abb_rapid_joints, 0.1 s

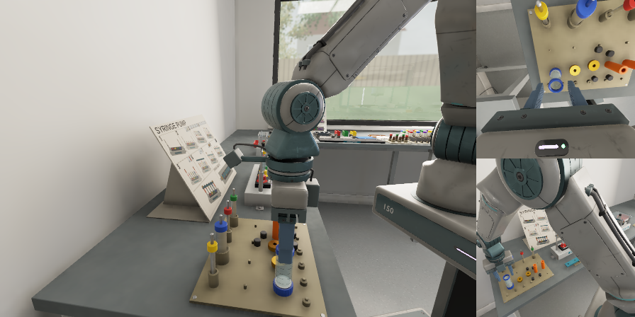R joints -24 32 -15 105 10 46 24, 545 111 100, -1 -1 -100, -34 -94 1, 48. Torso joints 491. Camera 679 421 338, -17 -95 -26, -98 18 -1
MoveAbsJ [-24.2,31.8,-14.7,104.5,10.5,45.6,24.1], vmax, fine, tool0;
g_MoveTo 48.4;
Set_torso [490.9];

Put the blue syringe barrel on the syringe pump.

MoveAbsJ [-24.0,32.9,-14.4,105.0,10.8,44.1,23.8], vmax, fine, tool0;
